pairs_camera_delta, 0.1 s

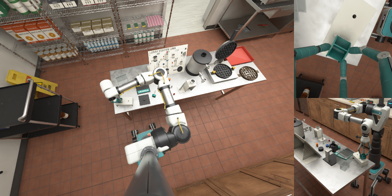R -272 27 940, 0 36 93, 2 93 -36, 37, tips 0 -37 200, 16 11 201, -16 10 201. Camera 1005, 0 -36 -93

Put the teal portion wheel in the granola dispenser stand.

position x=+0 y=+0 z=+0 grip=-28 thumb thumb_x=+0 thumb_y=+7 thumb_z=+0 index index_x=-18 index_y=-13 index_z=-5 middle middle_x=+18 middle_y=-13 middle_z=-5
